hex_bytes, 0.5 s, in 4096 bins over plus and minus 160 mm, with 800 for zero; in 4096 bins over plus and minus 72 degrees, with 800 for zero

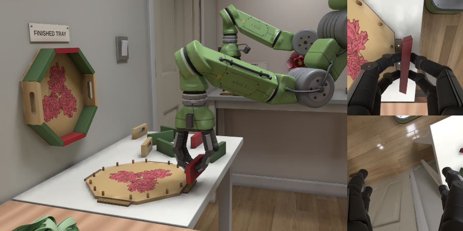R 226 148 1445, 0 100 0, -65 0 -76, 126, tips 18 -74 147, 18 74 147, -18 74 147, -18 -74 147. L 47 289 822, 0 100 0, 94 0 -35, 7, tips 18 12 145, 18 -11 146, -18 -13 146, -18 10 146. Base. Camera 351, 0 20 98, 100 2 0

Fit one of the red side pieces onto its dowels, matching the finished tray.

80080080080080080000080080080080080080080080080080080080080778B7E78067FB7F1FFF800800800800800800800800800800800800800800800
